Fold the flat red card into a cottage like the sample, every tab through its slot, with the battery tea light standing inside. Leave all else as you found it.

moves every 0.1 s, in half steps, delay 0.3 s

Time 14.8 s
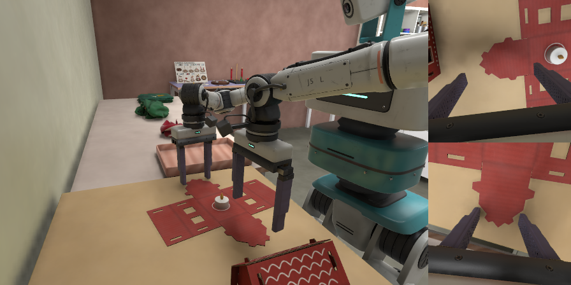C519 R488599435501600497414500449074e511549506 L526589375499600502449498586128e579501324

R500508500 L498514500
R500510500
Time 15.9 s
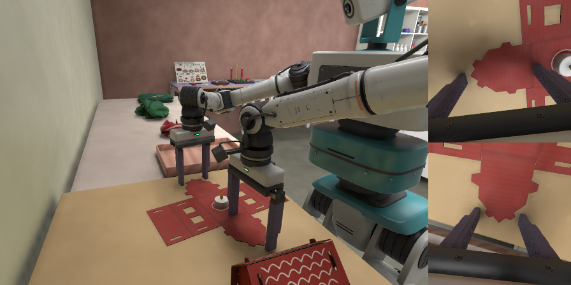C519 R486600437500600500414500449074e511549506 L524600376499600501449499586128e576507327

hold
R500504498500500500497
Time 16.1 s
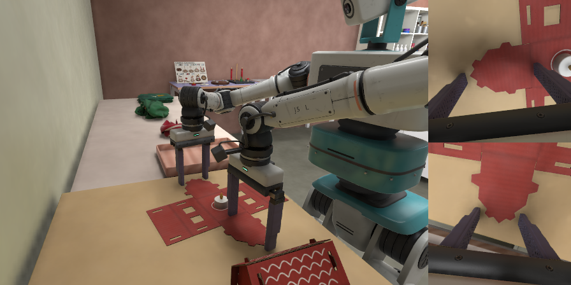C519 R486600437500600500414500449074e511549506 L524600377499600501449498586128e575507327

R503504496 L497502506
R503504494 L494500511
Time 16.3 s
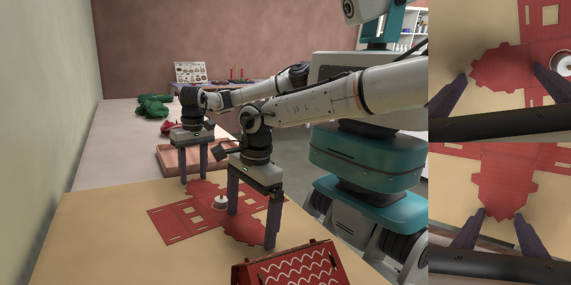C519 R486600437500600500414500449058e511549507 L523600377499600502449498586128e575507327

L494494509
R503502494 L497486504
